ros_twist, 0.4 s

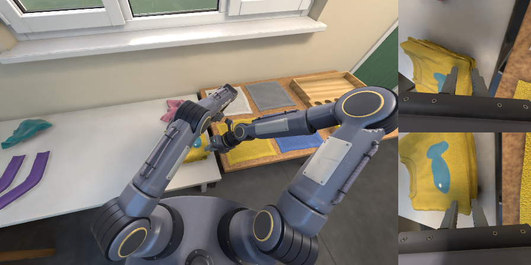R 405 -28 71, 9 57 -81, 22 -81 -55, 24. L 544 9 70, -24 50 -83, 21 -81 -55, 24. Base. Head 3 55. Camera 46 2 727, 57 3 -82, 5 -100 0

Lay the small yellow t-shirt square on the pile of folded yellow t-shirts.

right_twist: {linear: {x: 0.009, y: -0.037, z: 0.040}, angular: {x: 0.00, y: 0.00, z: 0.00}}
right_gripper: {position: 0.024}
left_twist: {linear: {x: 0.010, y: -0.036, z: 0.041}, angular: {x: 0.00, y: 0.00, z: 0.00}}
left_gripper: {position: 0.024}
cmd_vel: {linear: {x: 0.000, y: 0.000}, angular: {z: 0.000}}
head: {pan: 0.00, tilt: 0.00}
